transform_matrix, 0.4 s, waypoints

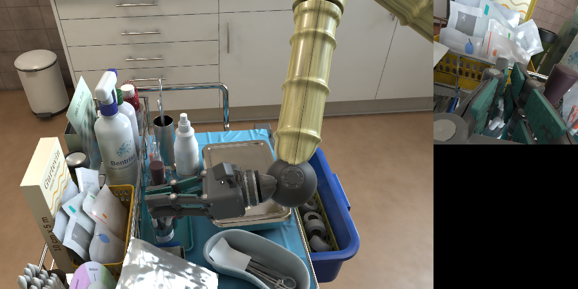R 851 -101 989, 99 -3 -16, -3 -100 1, 7. Camera 779 375 1504, -5 -77 -64, -100 7 -1
matrix: 0.159 -0.030 0.987 0.851 0.003 -1.000 -0.031 -0.101 0.987 0.008 -0.159 0.989; gripper: 0.007

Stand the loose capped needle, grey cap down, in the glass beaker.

matrix: 0.146 -0.039 0.988 0.851 -0.003 -0.999 -0.039 -0.101 0.989 0.003 -0.146 0.989; gripper: 0.021
